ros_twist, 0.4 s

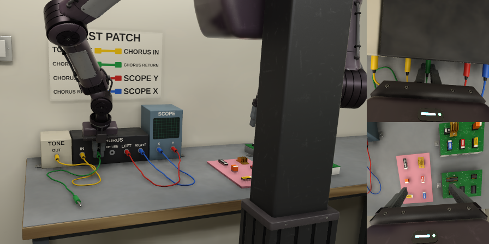R 372 -259 182, 24 0 -97, 0 -100 0, 110. L 573 285 49, 37 0 -93, 0 -100 0, 12. Base. Camera -707 473 440, 91 -36 -21, -36 -93 4

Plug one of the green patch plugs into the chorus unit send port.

right_twist: {linear: {x: -0.001, y: 0.000, z: 0.000}, angular: {x: 0.00, y: 0.00, z: 0.00}}
right_gripper: {position: 0.110}
left_twist: {linear: {x: -0.001, y: 0.000, z: 0.000}, angular: {x: -0.01, y: 0.00, z: 0.00}}
left_gripper: {position: 0.035}
cmd_vel: {linear: {x: 0.000, y: 0.000}, angular: {z: 0.000}}
